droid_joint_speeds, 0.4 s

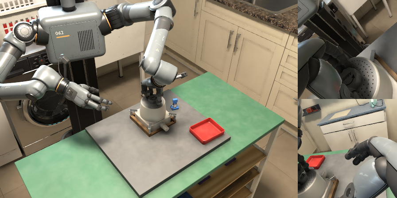R joints 39 49 -28 106 -98 50 -130, 536 22 223, -16 80 -57, 98 20 1, 88, tips 17 -5 124, 28 99 125, 6 99 125, -13 40 67. L joints 106 59 -107 81 143 -102 -135, 529 242 155, 1 -1 -100, 98 20 1, 47, tips 17 -12 124, 26 -76 125, 6 -77 125, -13 -40 67. Torso joints 635. Camera 1435 -116 945, -73 27 -63, 35 94 0

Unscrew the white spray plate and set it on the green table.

[0.00, 0.00, 0.00, -0.01, 0.00, 0.00, -0.01, 0.09, 0.000, 0.000, 0.000, 0.000, 0.000, 0.000, 0.000, 0.000, 0.000, 0.000, 0.000, 0.000, -0.02, -0.02, 0.00, -0.03, -0.01, 0.00, -0.01, 0.60, 0.000, -0.014, 0.000, -0.001, -0.002, 0.002, 0.000, 0.007, 0.000, 0.000, 0.000, 0.000, 0.000]
